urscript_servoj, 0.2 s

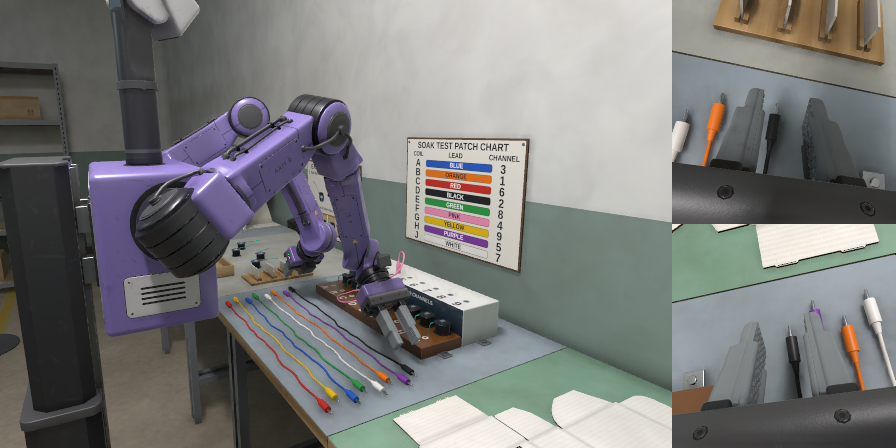R joints 126 -13 22 97 -34 -87 3, 470 -208 66, 3 -77 -63, -100 -2 -2, 32. L joints 130 -7 10 107 -42 -74 -3, 453 317 67, -3 78 -63, 100 6 2, 32. Torso joints 713. Base. Camera -32 -890 462, 45 87 -20, 89 -46 -1
servoj([2.2050, -0.2349, 0.3873, 1.6874, -0.5885, -1.5116, 0.0447]) # right
rq_move(168) # right
servoj([2.2773, -0.1192, 0.1828, 1.8654, -0.7362, -1.2912, -0.0442]) # left
rq_move(169) # left
set_torso([0.713])
set_base([0.000, 0.000, 0.0000])

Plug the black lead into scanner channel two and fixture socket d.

servoj([2.1161, -0.2511, 0.3848, 1.6367, -0.6088, -1.5955, 0.0963]) # right
servoj([2.2082, -0.1775, 0.1616, 1.8420, -0.7501, -1.3095, -0.0057]) # left
